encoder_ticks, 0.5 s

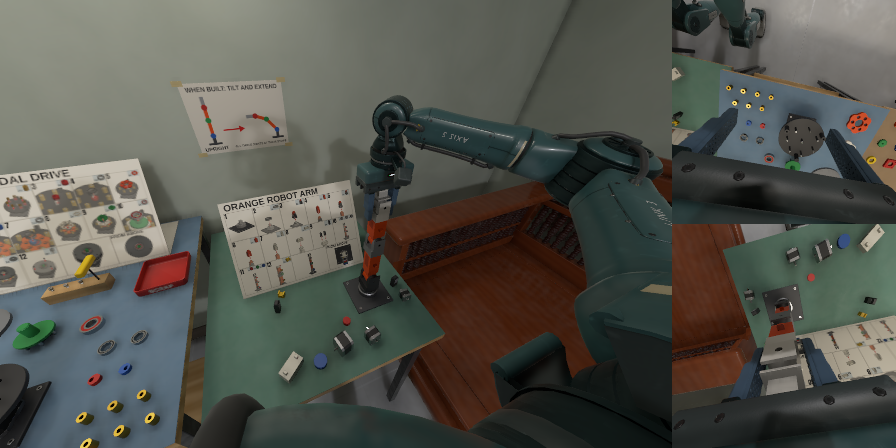R joints 97 56 -88 98 -85 97 -138, 474 -288 317, 1 0 -100, 0 100 0, 45. L joints 32 117 -17 127 118 -89 26, 274 393 379, 0 0 -100, 0 100 0, 110. Torso joints 382. Base. Head -22 38. Camera 109 -32 622, 73 -29 -62, -37 -93 0
3156,2681,1050,3158,1082,3157,481,45,2407,3375,1855,3497,3392,1032,2345,110,382,0,0,2048,1799,2483

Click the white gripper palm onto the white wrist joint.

3225,2654,1093,3114,1129,3252,478,45,2407,3375,1854,3497,3392,1032,2345,110,382,0,0,2048,1799,2483
